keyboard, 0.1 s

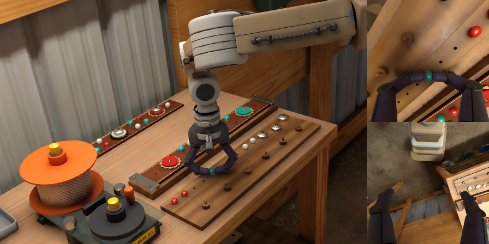R 466 414 1165, 0 100 0, -93 0 -38, 126, tips 0 -74 146, 0 74 147. L -9 705 979, 0 100 -1, -100 0 -4, 11, tips 0 15 129, 0 -13 130. Base. Camera 717, -6 49 87, 99 11 0

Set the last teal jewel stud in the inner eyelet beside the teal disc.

L> d1 r10 w3 x11
